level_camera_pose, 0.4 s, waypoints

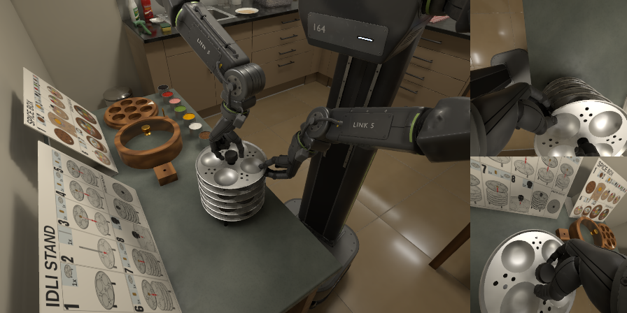R -22 447 504, 32 94 -9, -91 34 24, 27, tips 12 12 104, 13 67 106, 5 36 62, -9 35 55, -18 34 49. L 62 475 484, -88 37 30, -37 -93 6, 0, tips 13 -32 103, 20 -42 103, 5 -43 104, -8 -32 49, -18 -35 43. Base. Camera 632, -2 67 75, 100 2 0
R495612376532594491409534524027t500500500i500500500m500500500r500500500l500500500 L515619371412537530463407506000t500500500i500500500m500500500r500500500l500500500 B500500500

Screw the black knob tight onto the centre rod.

R495605376532594491409534524027i500501499r500499501l501500501 L515618371412537530463407506000t500502500i500499500m500498500r500499500l500501500
